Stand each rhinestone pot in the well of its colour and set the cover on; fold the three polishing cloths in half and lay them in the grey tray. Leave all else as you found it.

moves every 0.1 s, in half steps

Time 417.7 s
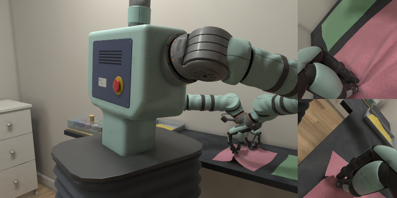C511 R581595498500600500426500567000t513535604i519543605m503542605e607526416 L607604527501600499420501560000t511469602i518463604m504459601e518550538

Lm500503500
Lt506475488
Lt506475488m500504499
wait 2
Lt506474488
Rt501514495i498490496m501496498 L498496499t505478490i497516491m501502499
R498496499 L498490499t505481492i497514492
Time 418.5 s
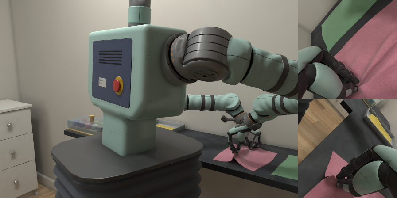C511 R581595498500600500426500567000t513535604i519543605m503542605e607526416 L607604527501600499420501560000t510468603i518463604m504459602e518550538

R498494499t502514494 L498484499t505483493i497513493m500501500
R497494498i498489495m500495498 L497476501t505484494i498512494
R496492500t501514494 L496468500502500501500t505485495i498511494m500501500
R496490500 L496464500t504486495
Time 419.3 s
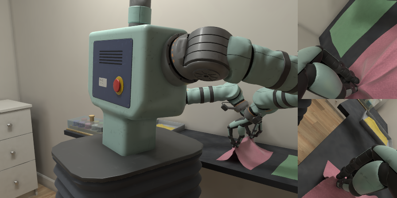C511 R581588497500600500426500567000t513535604i519543605m504542605e609523415 L607590528501600501420500560000t510469603i518463604m504458603e517548543

R497460498 L497460498505498496500t504488496m500501500
R498462499 L496460500505496496500
R498464499 L496460500505496496500i497509496
R498466499 L496460500506496494500
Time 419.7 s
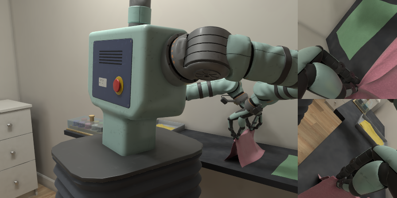C511 R581580497500600501426500567000t513535604i519543605m504542605e610518414 L607582528505600506418501558000t510469603i519464604m504458603e515547545

R498468499 L497462501506496494500
R498470499 L498464499505496496500i497508496
R498472499 L496468500505498496500t504488496
R498476499 L496474500502498497500
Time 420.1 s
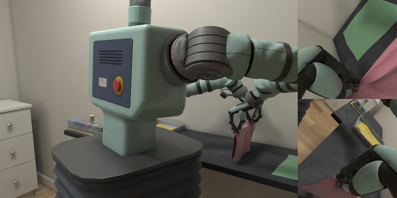C511 R581574497500600500426500567000t513535604i519543605m504542605e610514413 L607575528508599510417501556000t510468603i518463604m504458603e514546548

R498482499e502484504 L497480501502498497500
R498486499e501486505 L498484499
R497490501e501496503 L498488499
hold
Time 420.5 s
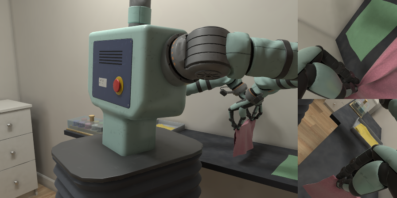C511 R582572497500600500426500567000t513535604i519543605m504542605e611511414 L607573528509599510417502555000t510468603i518463604m504458603e514545549

R497496498
hold
hold
hold
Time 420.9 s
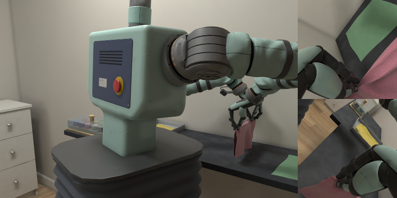C511 R582572497500600500426500567000t513535604i519543605m504542605e611511413 L607572528509599510417502555000t510468603i518463604m504458603e514545549

hold
hold
hold
hold
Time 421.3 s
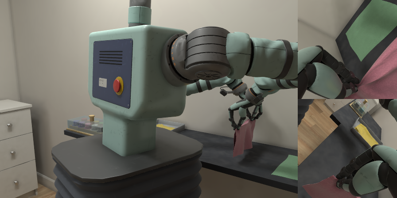C511 R581572497500600500426500567000t513535604i519543605m504542605e611511413 L607573528509599510417502555000t510468603i518463604m504458603e514545549

hold
hold
hold
hold
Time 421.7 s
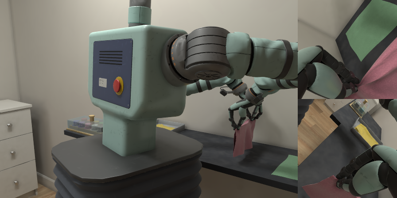C511 R581572497500600500426500567000t513535604i519543605m504542605e611511413 L607573528509599510417502555000t510468603i518463604m504458603e514545549

hold
hold
B499503500
B496511500
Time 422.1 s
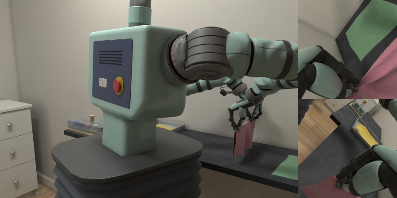C511 R581572497500600501426499567000t513535604i519543605m504542605e610511414 L607573528509599510417502555000t510468603i518463604m504458603e514545549

B493523500
B489534500
B486544500
B483552500
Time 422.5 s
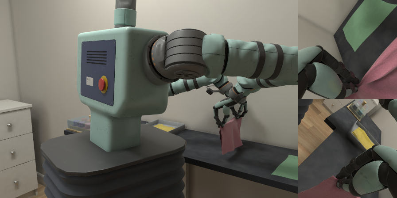C511 R567572508500600500426500567000t513535604i519543605m504542605e599511423 L592572539509599510417502555000t510468603i518463604m504458603e502545558

B482556500
B481558500
B481559500
B482556500
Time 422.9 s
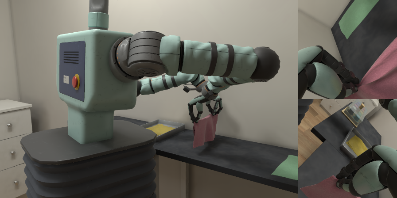C511 R545572524500600500426500567000t513535604i519543605m504542605e577511439 L571572555509599510417502555000t510468603i518463604m504458603e481545574

B484550500
B486542500
B489532500
B493521500
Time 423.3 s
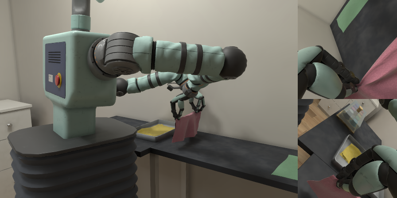C511 R530572536500600500426500567000t513535604i519543605m504542605e561511451 L556572567510599510417503555000t510468603i518463604m504458603e465545586

B497510500
hold
hold
hold
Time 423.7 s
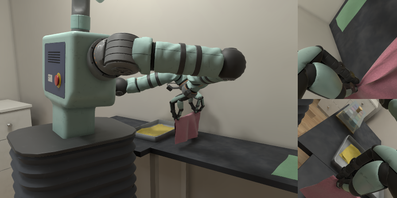C511 R530572536500600500426499567000t513535604i519543605m504542605e559511452 L556573567509599510417502555000t510468603i518463604m504458603e463545588

hold
hold
L495496501
hold
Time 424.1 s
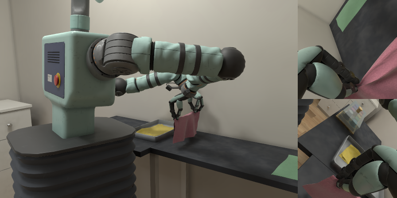C511 R530572536500600500426500567000t513535604i519543605m504542605e559511452 L555572567509599510417502555000t510468603i518463604m504458603e463545588

hold
hold
hold
hold
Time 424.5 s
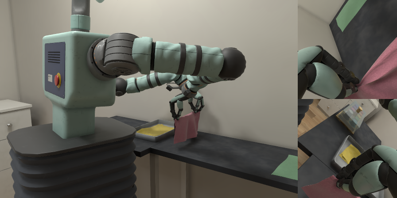C511 R530572536500600500426500567000t513535604i519543605m504542605e559511452 L555573567509599510417502555000t510468603i518463604m504458603e463545588

hold
hold
hold
hold
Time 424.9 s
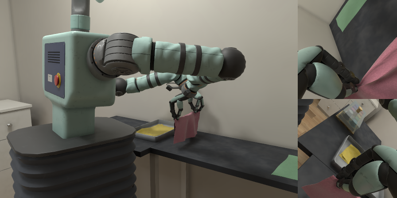C511 R530572536500600500426500567000t513535604i519543605m504542605e559511452 L555573567509599510417502555000t510468603i518463604m504458603e463545588

hold
hold
hold
hold
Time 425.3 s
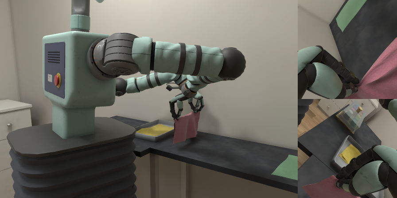C511 R530572536500600500426500567000t513535604i519543605m504542605e559511452 L555573567509599510417502555000t510468603i518463604m504458603e463545588

hold
hold
hold
R498496503 L497496505501500498500
R497496510 L496496511504500498500
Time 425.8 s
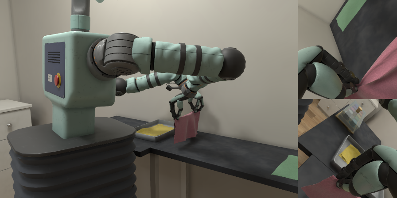C511 R530572536500600500426500567000t513535604i519543605m504542605e559511453 L555572567509599511417502555000t510468603i518463604m504458603e463545588

R495496516 L494496518505502496500
R496496519 L494496522507502495500
R494496522 L495496525509502493500
R496496523 L495496527509502493500
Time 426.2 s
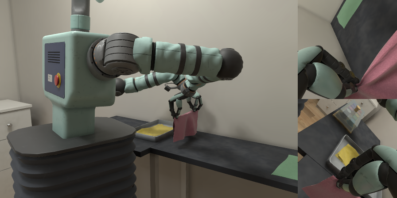C511 R529572541500600500426500567000t513535604i519543605m503542605e559512457 L555572573514598516418502557000t510468603i518463604m504458603e461545590

R496496523 L495496527509502493500
R494496522 L495494527509502493500i498510495
R492496521 L495494525507502495500
R494496518 L495496520507500495500
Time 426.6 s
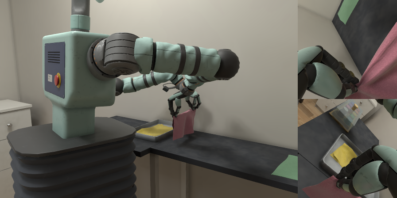C511 R529572546500600500426500567000t513535604i519543605m503542605e558512462 L554572578518596521418503558000t509468603i517462604m504458603e458545592

R496496511 L497496517505500496500
R498496508 L497496512504502498500
hold
L499498502
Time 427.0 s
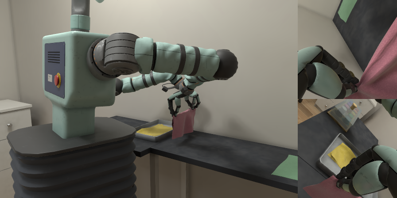C511 R529572548500600500426500567000t513535604i519543605m503542605e558513464 L554571581520595523419503558000t509468603i517462604m504458603e457546593

hold
hold
hold
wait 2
R493500500 L495500504
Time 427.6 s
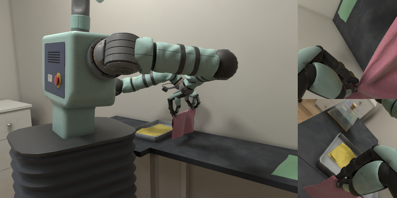C511 R529572548500600500426500567000t513535604i519543605m503542605e558513464 L554572581520595523419503558000t509468603i517462604m504458603e457546593

R488504505 L491504507
R483506509 L487506511
R481508512 L482508515
R476512516 L476512521
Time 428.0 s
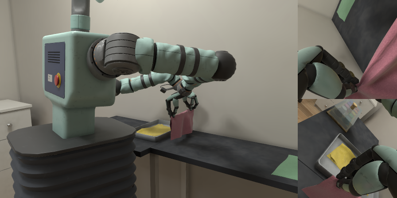C511 R527573550500600500426500567000t513535604i519543605m503542605e557514467 L552573582520595523419503558000t509468603i517462604m504458603e454547594

R473514519 L472514523
R472516521 L472514523
R473516522 L472516523
R471514522 L472516523
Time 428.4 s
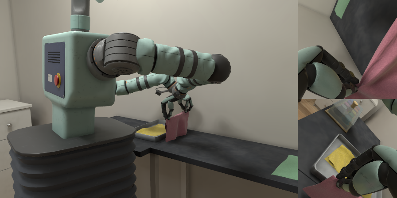C511 R521577556500600500426500567000t513535604i519543605m503542605e554517473 L546577588520595523419503558000t509468603i517462604m504458603e448549596

R471514522 L472514523
R472514521 L472512523
R470512520e486504531 L470514524500498500500
R469512521500502500500 L471512522
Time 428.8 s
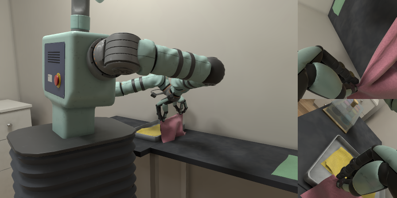C511 R515581561500600500426500567000t513535604i519543605m503542605e551518479 L540581593520595524418503558000t509468603i517462604m504458603e442551599

R469512521 L472512523
R469512521 L472514523
R470512520 L471514522
R472514521 L471512522499500502500
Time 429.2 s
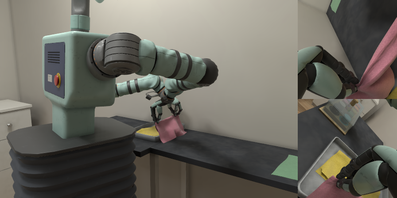C511 R509584566500600500426500567000t513535604i519543605m503542605e548520485 L534584598520595524418503558000t509468603i517462604m504458603e435552600

R472514521 L472512523498500503500
R470516520 L473516522496500502500
R471518518 L474518520496500502500
R471518518 L473516522495500504500
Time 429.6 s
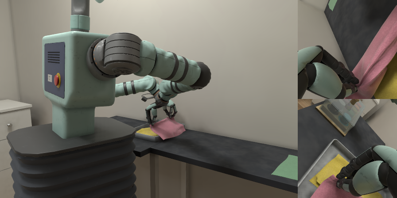C511 R503588572500600500426500568000t513536604i519543605m503542605e543524491 L528588604518596521418503558000t509468603i517462604m504458603e430553601

R473518519 L473518522494500506500
R474518517 L474518520494500506500
R474518517 L477518519495500504500
R475518515 L478518517e491508495
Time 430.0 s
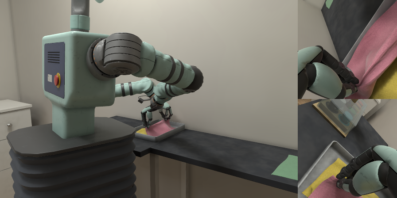C511 R497593576500600499426500567000t513535604i519543605m503542605e537527496 L522593608515597517418502557000t509468603i517462604m504458603e427553602

R479518513 L479516516499500502500
R480516511 L481516512
R482514510 L484516511
R486512508 L487512511
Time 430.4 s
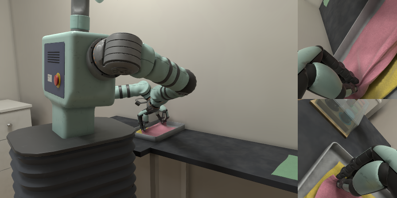C511 R493597580500600500426500568000t513535604i519543605m503542605e532530500 L518597612514598516418502557000t509468603i517462604m504458603e424554602

R487510506 L489510507
R489508503 L490508506
R489506503 L491506504
R493504500 L494504503
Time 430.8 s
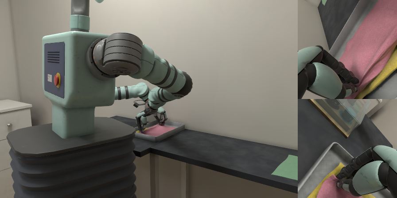C511 R491600582500600500426500568000t513535604i519543605m503542605e529532502 L516600614514598516418502557000t509468603i517462604m504458603e422555601

R496502500 L496502502
R497500498
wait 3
Lt505489496
R498496496t501509496i498495497m500499498 L499494497t504493498i500504498m500498500
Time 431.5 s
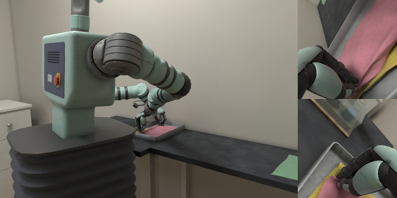C511 R491600582500600500426500568000t513535604i519543605m503542605e528533502 L515601614514598516418502557000t509468603i517462604m504458603e422555601

R498494496t500498499i499503499m500506499 L499492497t504500500i500493501m500493501
Rt500491501i499509500m500510500 Lt503506501i500486501m500490501
R500494496t500489501i499509500m500510501 L501494498t503507502i500484502m500492502
Rt500490501 Lt502507501i500488500m500495501
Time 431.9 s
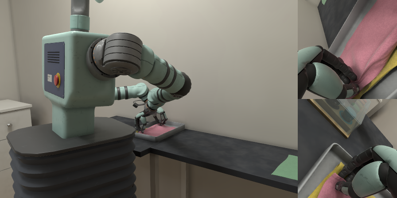C511 R490600582500600500426500568008t513529604i518550605m503551605e529532502 L515600614514598516418502557010t512472604i518451605m504449605e422555601

Rt500496500 L500494496t501503501i500496500
Ri500501500 Lt500501500
L499496497
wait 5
R500496496 L500496496
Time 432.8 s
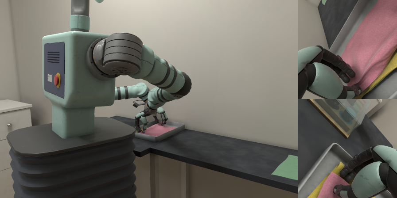C511 R490600582500600500426500568016t513525604i517553605m503554605e529532502 L515600614514598516418502557015t513475604i518447605m504447605e422554601

hold
hold
hold
R496494500 L495494501
R492490502 L491492504
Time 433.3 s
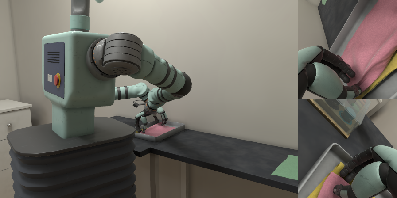C511 R490600582500600500426500568016t513525604i517553605m503554605e529532502 L515599614514598516418502557015t513475604i518447605m504447605e422554602

R490486506 L486488508
R487484506 L485484510
R490478506 L489480507
R494474503 L494474503
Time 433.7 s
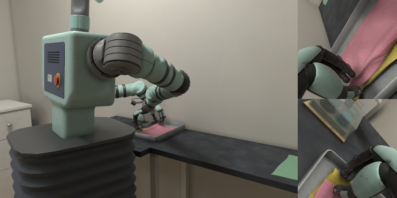C511 R488596584500600500426500568016t513525604i517553605m503554605e528530504 L512597617514598516418502557015t513475604i518447605m504447605e419553603

R496474500e502480508 L496470500
R497472498 L498470499
R499470497 L500470496
R500470496 L501472494
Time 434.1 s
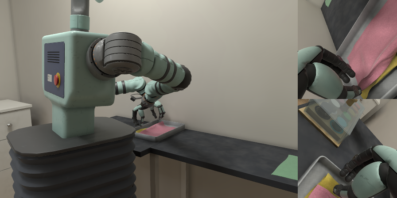C511 R487592584500600500426500568016t513525604i517553605m503554605e529526504 L512592617514598517418502557015t513475604i518447605m504447605e419550605

R504472493 L502472492
R504472493 L503472490
R504472493 L503472490
R504474493 L505472491
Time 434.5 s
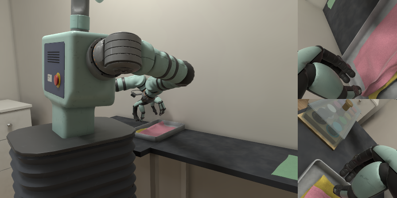C511 R488585583500600500426500568016t513525604i517553605m503554605e532522504 L513585615514598517418502557015t513475604i518447605m504447605e419548607

R504478493 L504476493
R501482494 L501482494
hold
R499494497
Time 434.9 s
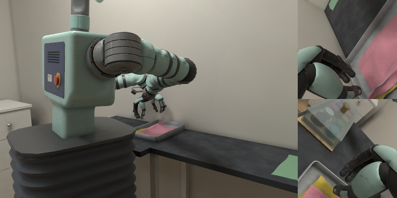C511 R489582583500600500426500568016t513525604i517553605m503554605e533520503 L513582615514598516418502557015t513475604i518447605m504447605e419547607

hold
L499496497
Lt500503500i500497500m500497500
L499500497t500506500i500494500m500494500
L501504498t500506500
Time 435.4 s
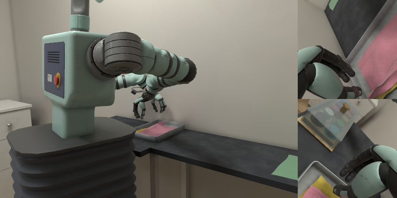C511 R489582583500600500426500568016t513525604i517553605m503554605e533520503 L513582615514598516418502557018t513476604i518445605m504445605e419547607

L501510498m500496500
L501514498
L501520498
L501524498
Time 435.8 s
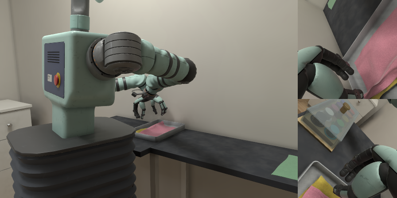C511 R489582583500600500426500568016t513525604i517553605m503554605e533520503 L514586615514598516418502557028t512481604i518441605m504440605e420548606

L501528498
L501530498
L501528498500500500500
L501526498
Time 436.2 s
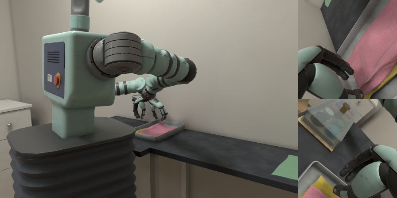C511 R489582583500600500426500568016t513525604i517553605m503554605e533520503 L514594615514598516418502557028t512481604i518441605m504440605e421551604

L499520497
L499516497
L499510497
L499506497
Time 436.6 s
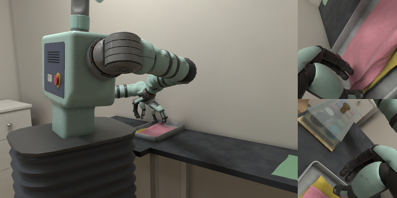C511 R489582583500600500426500568016t513525604i517553605m503554605e533520503 L514598615514598516418502558028t512481604i518441605m504440605e421553603

L499502497
hold
hold
L499498497t500497500i500502500m500503500
L498502496t500495500i500505500m500505500
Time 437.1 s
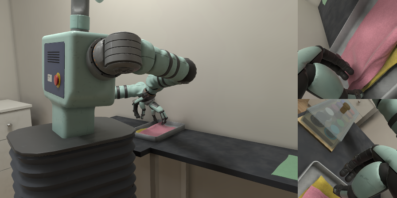C511 R489582583500600500426500568016t513525604i517553605m503554605e533520503 L514599615514598516418502557028t512481604i518441605m504440605e421553602

L498502496t500495500m500505500
L498500499t500495500i500505500m500505500
Lt500496500i500505500m500505500
L498496499t500496500i500505500m500505500
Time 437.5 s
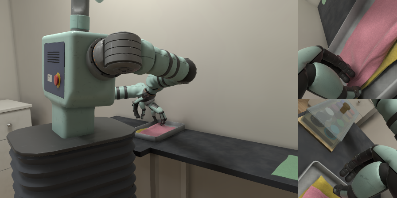C511 R489582583500600500426500568016t513525604i517553605m503554605e533520503 L514600615514598516418502557015t513475604i518447605m504447605e421554602

Lt500496500i500505500m500505500
L497496498t500496500i500505500m500505500
L496496500t500495500i500505500m500505500
Lt500495500i500506500m500505500
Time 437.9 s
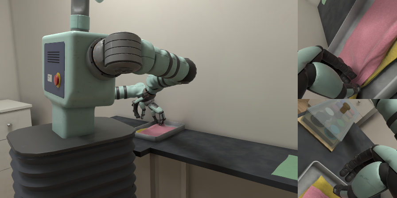C511 R489582583500600500426500568016t513525604i517553605m503554605e533520503 L513600616514598516418502557004t513470605i518453606m504453605e421554602

Lt500495500i500506500m500505500
L498496499t500495500i500506499m500505500
Lt500494500i500506498m500506500
Lt500493499
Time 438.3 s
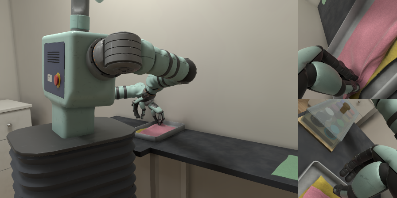C511 R489582583500600500426500568016t513525604i517553605m503554605e533520503 L513600616514598516418502557000t512468606i518457606m504458606e420554602

Lt501491497i499507497m500503498
Lt502486495i498510496m500505497
Lt502481493i498513495m500506496
hold
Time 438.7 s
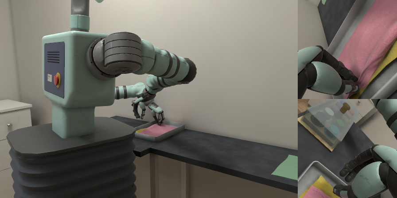C511 R489582583500600500426500568016t513525604i517553605m503554605e533520503 L513600616514598516418502557000t510468606i515458605m503459606e420554602

hold
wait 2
L500494496t505480493i502513495m502506497
L500490496t505479492i502514494m502506496
L500486496
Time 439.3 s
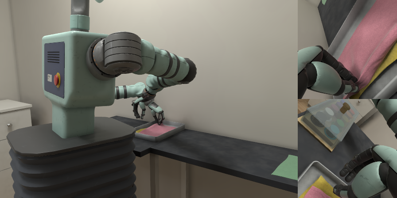C511 R489582583500600500426500568016t513525604i517553605m503554605e533520503 L513599616514598516418502557000t511468606i516459605m504459606e420553602

L503482495m500507496
L504478493e504500500
L503474490
L505472487
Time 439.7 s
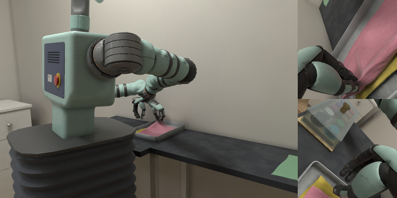C511 R489582583500600500426500568016t513525604i517553605m503554605e533520503 L514595615514598516418502557000t511468606i516458605m503459606e421553603

L505472487
L506472485
L507474483
L507474483
